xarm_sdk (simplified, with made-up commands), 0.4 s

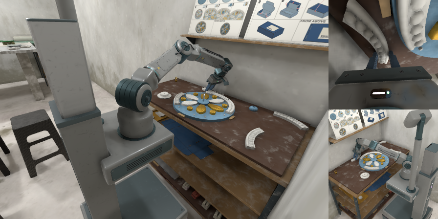R 744 131 33, 4 43 -90, -99 11 1, 33. Base. Camera -199 -502 458, 55 68 -49, 78 -62 2
arm.set_servo_cartesian([744.2, 130.6, 32.7, 179.6, 25.9, -96.5])
arm.set_gripper_position(254)
base.move(0.0, 0.0, 0.0)

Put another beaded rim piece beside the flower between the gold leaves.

arm.set_servo_cartesian([740.7, 128.9, 50.8, 180.1, 26.1, -95.8])
arm.set_gripper_position(176)
